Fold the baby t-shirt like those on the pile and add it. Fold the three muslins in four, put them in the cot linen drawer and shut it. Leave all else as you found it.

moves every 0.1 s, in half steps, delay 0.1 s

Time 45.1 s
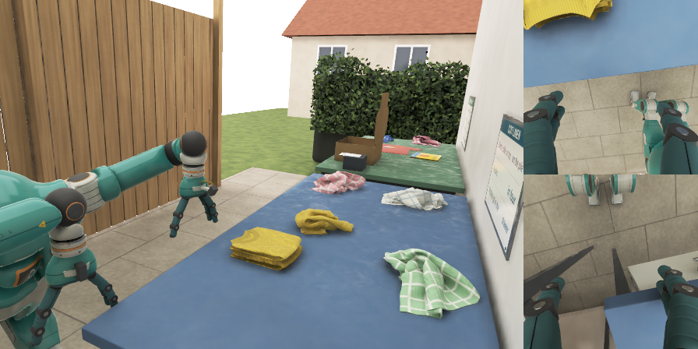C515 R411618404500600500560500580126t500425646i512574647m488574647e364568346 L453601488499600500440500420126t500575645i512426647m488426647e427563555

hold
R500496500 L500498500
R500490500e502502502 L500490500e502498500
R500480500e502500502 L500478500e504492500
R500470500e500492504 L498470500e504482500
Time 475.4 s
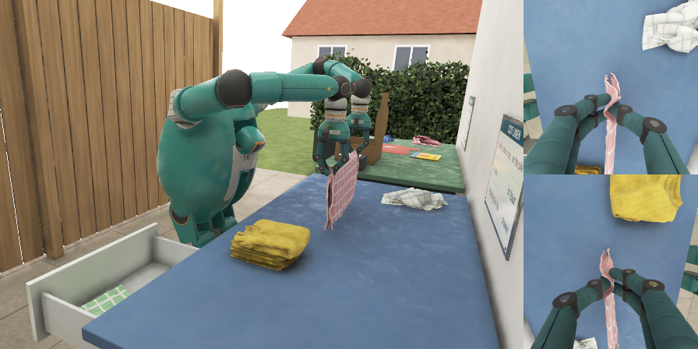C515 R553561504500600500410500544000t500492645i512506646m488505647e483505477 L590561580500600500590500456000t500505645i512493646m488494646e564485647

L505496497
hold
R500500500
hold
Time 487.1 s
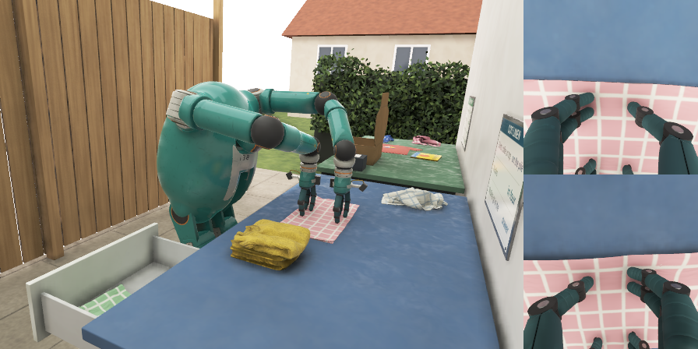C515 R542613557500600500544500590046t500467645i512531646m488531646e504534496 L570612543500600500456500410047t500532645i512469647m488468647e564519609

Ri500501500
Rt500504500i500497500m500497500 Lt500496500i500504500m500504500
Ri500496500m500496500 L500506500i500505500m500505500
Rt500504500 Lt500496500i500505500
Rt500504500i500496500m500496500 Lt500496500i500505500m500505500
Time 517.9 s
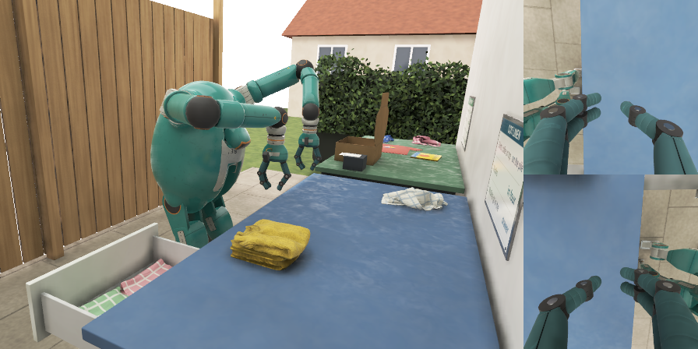C515 R515588547500600500409500541026t500478646i512521647m488521647e459522495 L554588625500600500591500459027t500522646i512479646m488479646e548486687

B551508501
B542507501
B532506501
B521504501
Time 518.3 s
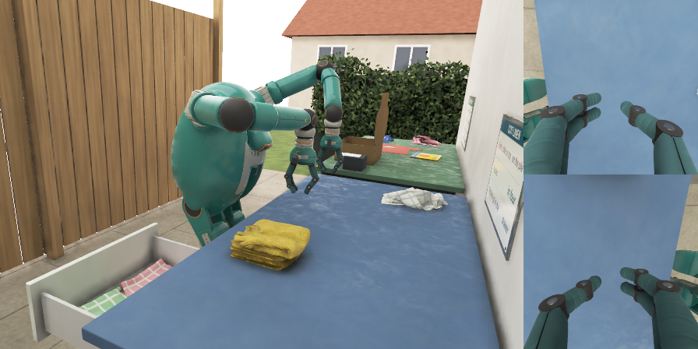C515 R538588540499600500409500541026t500478646i512521647m488521647e485522488 L576588619499600500591501459027t500522646i512479646m488479646e573486680

B510502500
hold
hold
hold
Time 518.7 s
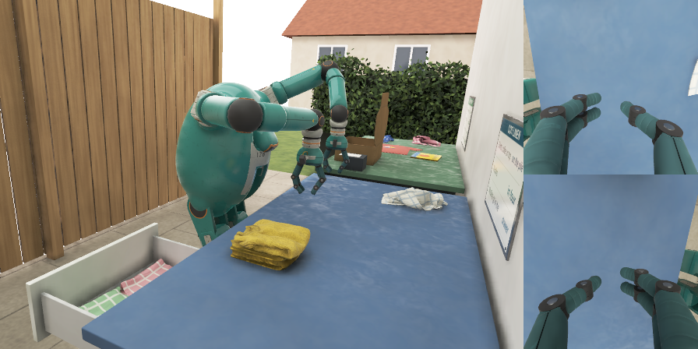C515 R540588540500600500409500541026t500478646i512521647m488521646e488522487 L578588619500600500591500459027t500522646i512479646m488479646e575486680

hold
hold
hold
hold
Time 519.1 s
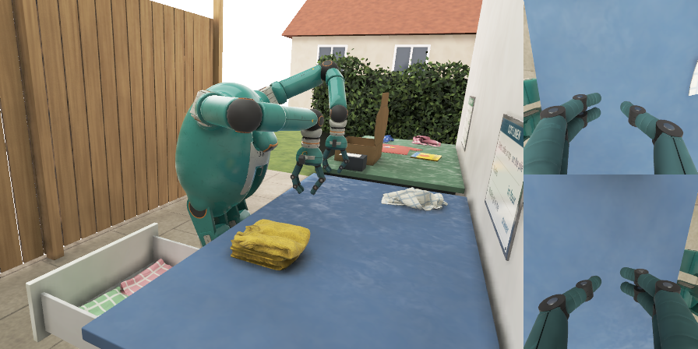C515 R540588540500600500409500541026t500478646i512521647m488521646e488522487 L578588619500600500591500459027t500522646i512479646m488479646e575486680

hold
E507489
E523465
E539442
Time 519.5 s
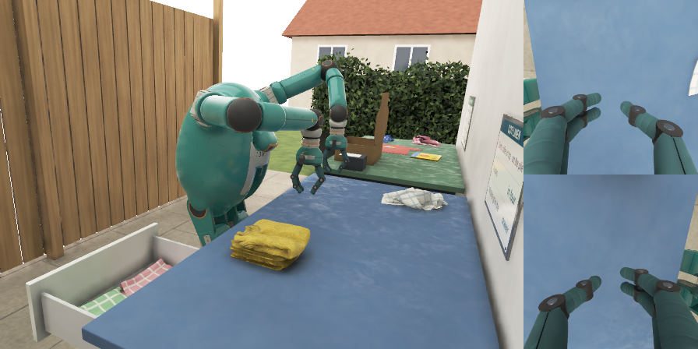C515 R540588540500600500409500541026t500478646i512521647m488521647e488522487 L578588619500600500591500459027t500522646i512479646m488479646e575486680

E545433
E535448
hold
hold
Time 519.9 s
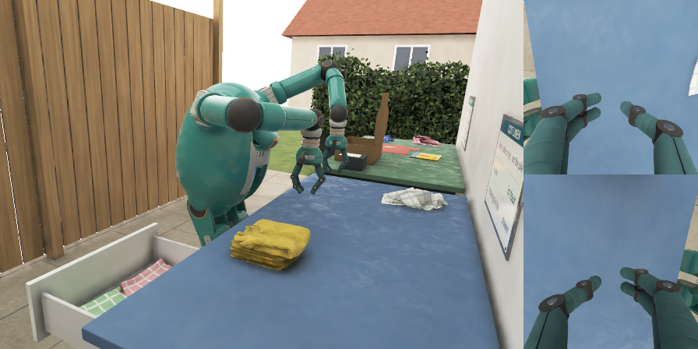C515 R540588540500600500409500541026t500478646i512521647m488521646e488522487 L578588619500600500591500459027t500522646i512479646m488479646e575486680

hold
hold
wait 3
B500502500
B500506500
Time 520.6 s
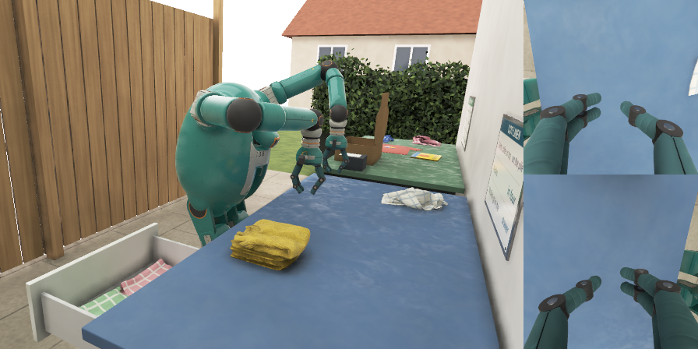C515 R540588540500600500409500541026t500478646i512521647m488521647e488522487 L578588619500600500591500459027t500522646i512479646m488479646e575486680

B501511500
B502516500
B503521500
B503525500
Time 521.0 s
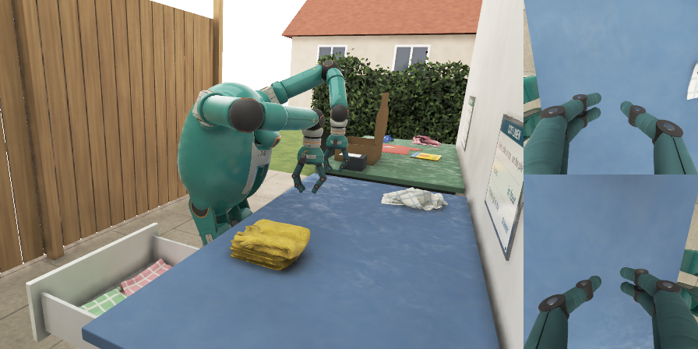C515 R542588544500600500409500541026t500478646i512521647m488521647e490522491 L580588622500600500591500459027t500522646i512479646m488479646e577486683

B503529500
B503532501
B504534501
B504535500
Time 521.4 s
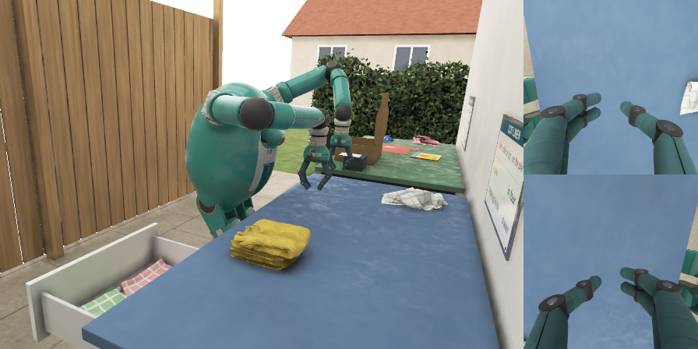C515 R549588554500600500409500540026t500478646i512521647m488521647e497522502 L587588633500600500591500459027t500522646i512479646m488479646e584486694

B504536500
B504536500
B504535500
B504533500
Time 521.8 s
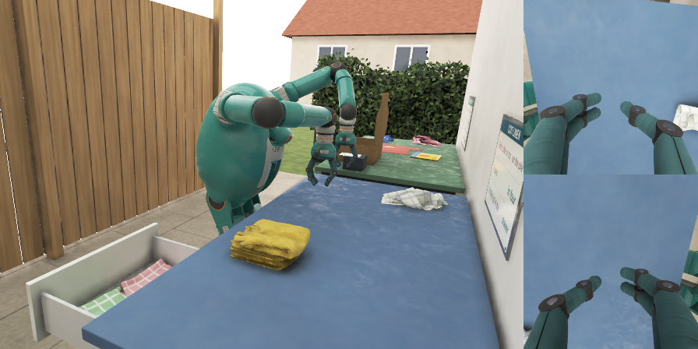C515 R558588570500600500409500540026t500478646i512521647m488521647e507522519 L596588649500600500591500459027t500522646i512479646m488479646e594486711

B504531501
B503528501
B503524500
B502520500
